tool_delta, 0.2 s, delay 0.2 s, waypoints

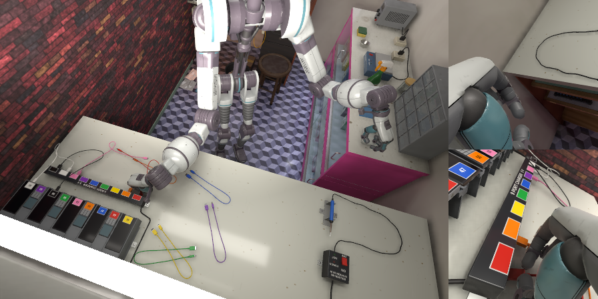R -361 1085 378, -7 100 -6, -91 -4 41, 1, tips 24 43 133, 27 73 134, 9 56 79. L 758 900 568, 1 100 0, -54 1 84, 2, tips 24 -42 133, 27 -75 135, 9 -54 93. Base. Camera 1102, 4 86 50, 100 -5 0

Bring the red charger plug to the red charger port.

R497501492501499501501t500499500i500501500m500499501 L500500501500500500501t500500500i500501500m500500501 B500500500
